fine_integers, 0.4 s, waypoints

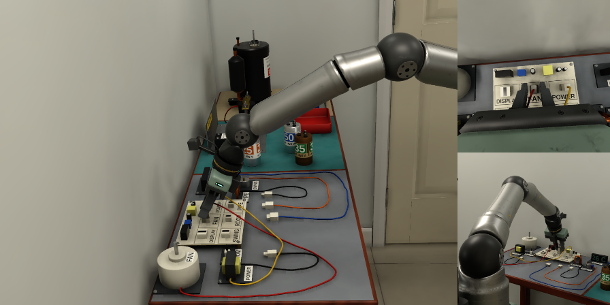R 809 161 45, 47 0 -88, 0 -100 0, 25. Camera 590 1291 700, 12 -91 -41, -99 -9 -8
80877,16136,4526,-30480,-40,-7577,2462

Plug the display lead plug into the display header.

80157,16030,5698,-30484,-29,-7578,2462
